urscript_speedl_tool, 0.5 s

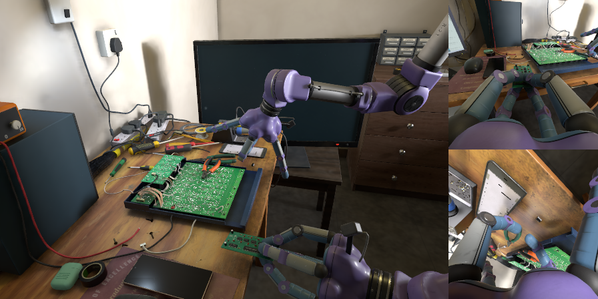R 52 476 835, -39 91 17, -39 0 -92, 17, tips 0 -19 163, 146 0 158, 0 18 162, -143 0 160. L 74 451 411, -86 7 50, 31 -71 63, 2, tips 0 11 177, 11 2 178, 0 -11 178, -11 -1 177. Camera 506, -1 48 88, 100 3 0

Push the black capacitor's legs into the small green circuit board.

speedl(in_tool([-0.005, 0.002, 0.006, 0.12, -0.01, 0.29]), a=5) # right
rq_move(232) # right
set_thumb([0.000, 0.000, 0.000]) # right
set_index([0.000, 0.000, 0.000]) # right
set_middle([0.000, 0.000, 0.000]) # right
set_ring([0.000, 0.000, 0.000]) # right
speedl(in_tool([0.022, 0.016, -0.011, 0.00, 0.00, 0.00]), a=5) # left
rq_move(255) # left
set_thumb([0.000, -0.006, -0.006]) # left
set_index([-0.006, -0.001, -0.006]) # left
set_middle([0.001, 0.007, -0.006]) # left
set_ring([0.007, 0.002, -0.008]) # left
